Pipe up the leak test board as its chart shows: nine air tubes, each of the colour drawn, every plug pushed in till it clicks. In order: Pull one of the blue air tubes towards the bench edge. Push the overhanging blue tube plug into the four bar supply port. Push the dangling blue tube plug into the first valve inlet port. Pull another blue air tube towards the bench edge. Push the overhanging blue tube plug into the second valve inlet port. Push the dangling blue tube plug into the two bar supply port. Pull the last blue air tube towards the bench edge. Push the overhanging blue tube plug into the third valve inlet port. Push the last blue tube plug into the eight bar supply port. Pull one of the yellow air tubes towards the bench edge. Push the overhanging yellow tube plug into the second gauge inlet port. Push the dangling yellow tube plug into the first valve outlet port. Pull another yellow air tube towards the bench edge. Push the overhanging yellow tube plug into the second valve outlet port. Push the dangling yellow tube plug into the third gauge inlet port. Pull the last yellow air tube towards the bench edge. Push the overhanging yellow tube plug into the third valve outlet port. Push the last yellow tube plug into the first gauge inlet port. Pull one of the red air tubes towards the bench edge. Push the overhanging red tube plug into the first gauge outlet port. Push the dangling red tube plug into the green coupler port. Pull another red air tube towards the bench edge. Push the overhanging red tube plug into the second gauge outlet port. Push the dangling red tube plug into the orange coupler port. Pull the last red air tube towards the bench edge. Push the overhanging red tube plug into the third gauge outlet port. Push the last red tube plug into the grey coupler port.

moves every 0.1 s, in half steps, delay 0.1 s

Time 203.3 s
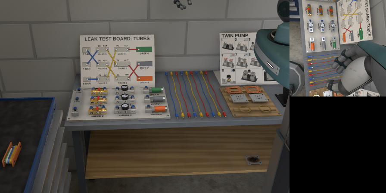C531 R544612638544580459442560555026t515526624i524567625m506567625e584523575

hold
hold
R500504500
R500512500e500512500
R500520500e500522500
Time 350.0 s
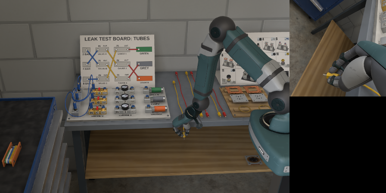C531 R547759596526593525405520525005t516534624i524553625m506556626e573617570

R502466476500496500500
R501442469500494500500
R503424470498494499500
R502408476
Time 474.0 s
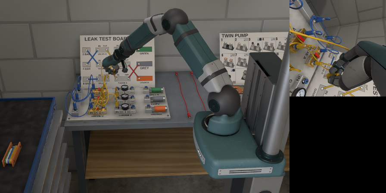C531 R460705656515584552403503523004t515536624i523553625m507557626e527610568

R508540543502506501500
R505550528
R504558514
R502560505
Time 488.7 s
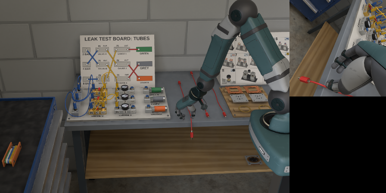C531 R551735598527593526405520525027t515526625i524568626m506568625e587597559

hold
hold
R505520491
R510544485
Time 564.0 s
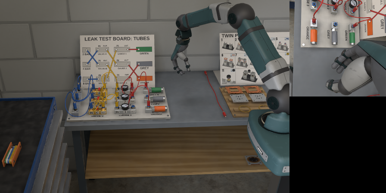C531 R549694637547580463438560551026t515526624i524567625m506568625e590605573

hold
hold
B499500500
B492500500
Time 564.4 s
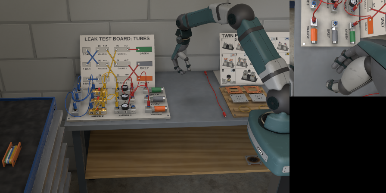C531 R549694637547580462438560550026t515526624i524567625m506568625e590606574

B480500500
B465500500
B452500500
B443500500
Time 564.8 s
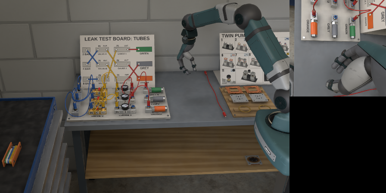C531 R559694638547580462438560550026t515526624i524567625m506568625e597606575

B437500500
B436500499
B438500499
B445500500
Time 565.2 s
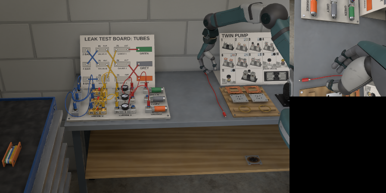C531 R585694640547580462438560550026t515526624i524567625m506568625e622606576

B454500500
B467500500
B482500500
hold
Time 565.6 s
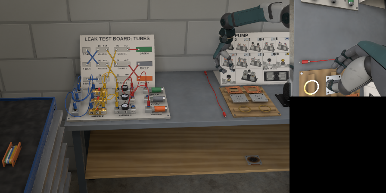C531 R603694641547580462438560550026t515526624i524567625m506568625e642606578

R496502500
hold
hold
hold
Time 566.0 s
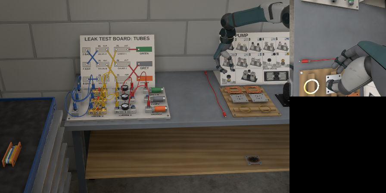C531 R602694641547580462438560550026t515526624i524567625m506568625e642606578

hold
R500522500
R500546500
R498578499
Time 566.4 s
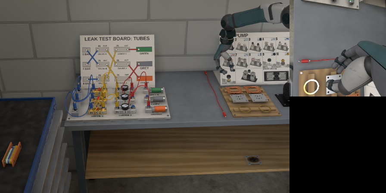C531 R602698641547580462438560550026t515526624i524567625m506568625e642608579

R498600499
R498614499
R498614499
R498612499
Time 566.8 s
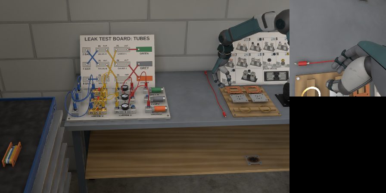C531 R601720641547579462438561550026t515526624i524567625m506568625e638616585

R499606497
R501586498
R500562500
R500542500
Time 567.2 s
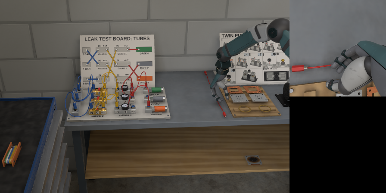C531 R601737641547579462438561550026t515526624i524567625m506568625e635624588

R499530497
R502518485
R503506470
R506504448
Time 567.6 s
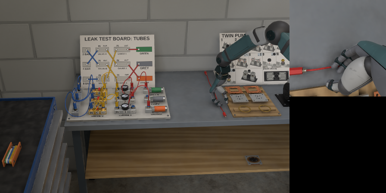C531 R602742638547580463438560550025t515526624i524566625m506566625e634626589

R507504438
R510504432
R510504432i501502501
R508502431m501502501
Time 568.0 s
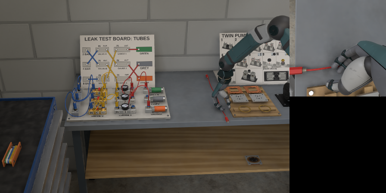C531 R603742628546581463437559551025t515526624i523566625m506566625e634621585

R507504433
R508504440m501503501
R508500452i500503500
R505486471
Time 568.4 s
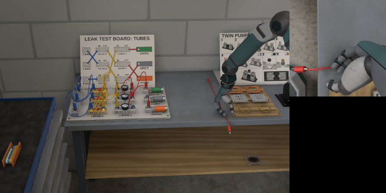C531 R604742615546581463437559551026t515526624i524567626m507567625e634613579

R503468486498498499500
R498456492504494502500i500501500
R495454488508488507500i500499500m499499499
R489470483513480509500
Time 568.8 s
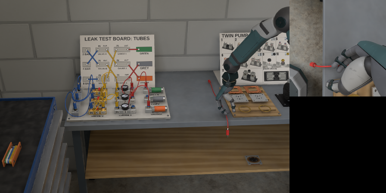C531 R604736613546582465435558550028t515526624i524569625m507569626e635609576

R488488477517474511500
R486502476520472513500i500499500
R487504474520472513500
R487506474520474513500
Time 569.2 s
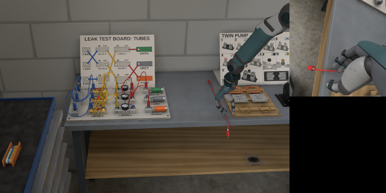C531 R601734609543589487421544542026t515526624i524567625m506568625e637602569

R487506474522474514500
R487508474523474513500
R487508474523472513500
R487508474521474512500
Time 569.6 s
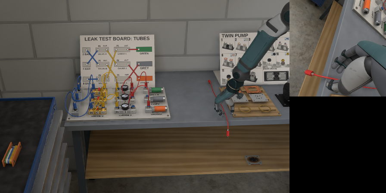C531 R598735605536593506412532534026t515526624i524567625m506568625e636600565

R488508475521476512500
R490506481518480510500
R493504487512486507500
R495504493507492504500
